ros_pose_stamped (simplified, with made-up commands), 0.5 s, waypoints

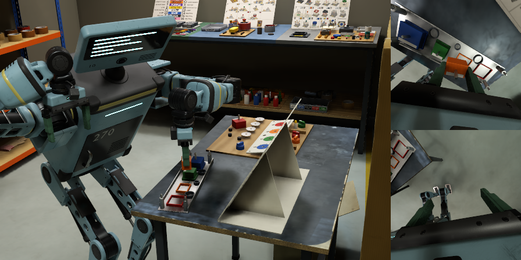R 342 -323 278, 0 0 -100, 0 -100 0, 110. L 475 12 102, 0 1 -100, 70 -71 -1, 45. Base. Camera 1480 -999 776, -64 67 -37, 74 67 -4
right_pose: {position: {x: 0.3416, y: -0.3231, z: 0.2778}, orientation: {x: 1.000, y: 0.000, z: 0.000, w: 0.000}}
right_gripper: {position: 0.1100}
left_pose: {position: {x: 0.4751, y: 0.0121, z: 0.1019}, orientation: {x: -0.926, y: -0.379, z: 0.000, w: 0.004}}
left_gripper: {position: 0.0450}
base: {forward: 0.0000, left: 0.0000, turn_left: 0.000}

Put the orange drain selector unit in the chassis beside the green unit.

left_pose: {position: {x: 0.4855, y: -0.0180, z: 0.0497}, orientation: {x: -0.969, y: -0.245, z: -0.001, w: 0.000}}
left_gripper: {position: 0.0352}
base: {forward: 0.0001, left: 0.0000, turn_left: -0.001}
